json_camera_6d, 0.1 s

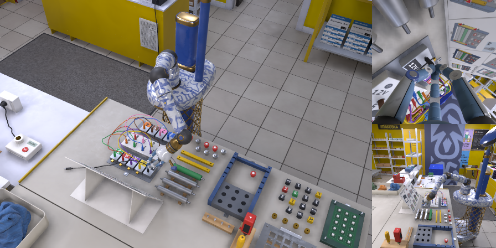R -180 211 1808, -69 60 42, -71 -42 -57, 0, tips 0 -4 148, 6 6 149, -6 6 150. Base. Camera 2382, 4 -69 -72
{"arm": {"position": [-0.180, 0.211, 1.808], "rotation": [0.164, 0.685, -0.710, -0.710, -0.418, -0.567], "gripper": 0.000, "thumb": [0.000, -0.004, 0.148], "index": [0.006, 0.006, 0.149], "middle": [-0.006, 0.006, 0.150]}, "base": [0.000, 0.000, 0.000]}

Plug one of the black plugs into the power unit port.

{"arm": {"position": [-0.184, 0.211, 1.807], "rotation": [0.162, 0.690, -0.706, -0.738, -0.390, -0.550], "gripper": 0.002, "thumb": [0.000, -0.010, 0.147], "index": [0.009, 0.005, 0.147], "middle": [-0.009, 0.005, 0.147]}, "base": [0.000, 0.000, 0.000]}
